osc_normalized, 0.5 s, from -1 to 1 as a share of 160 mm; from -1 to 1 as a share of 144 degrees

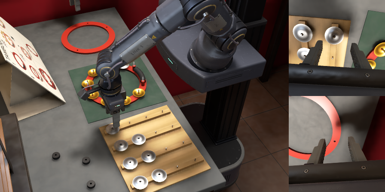R 430 -402 911, 0 0 -100, 21 -98 0, 44. L 474 253 872, 0 0 -100, 5 -100 0, 56. Camera 681 1041 1766, -27 -66 -70, -93 37 0

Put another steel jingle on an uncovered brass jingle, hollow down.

[0.000, 0.000, 0.000, 0.000, 0.000, 0.000, 0.20, 0.017, 0.036, -0.046, -0.001, 0.002, 0.001, -0.03]
